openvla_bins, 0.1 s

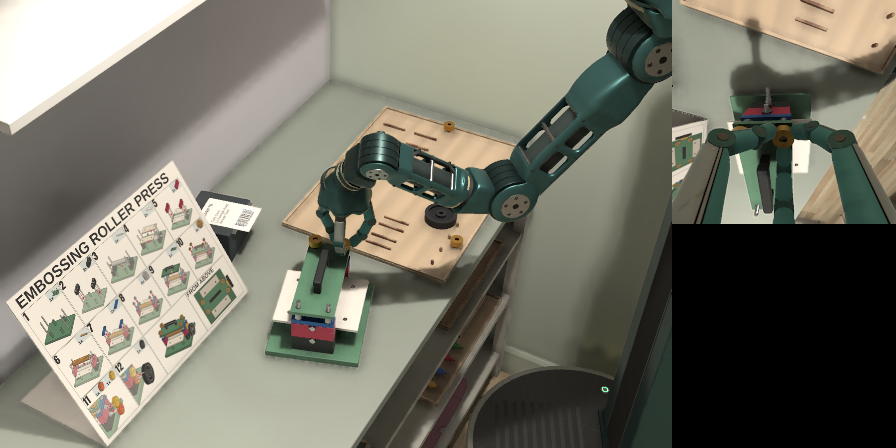R 15 34 1763, -1 77 64, 75 43 -50, 19, tips 0 -19 151, 15 9 151, -14 8 151. Base. Camera 1303, 1 -76 -65

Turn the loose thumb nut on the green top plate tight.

128 128 128 129 139 138 6 128 128 128 128 128 128 128 128 128 128 128 128
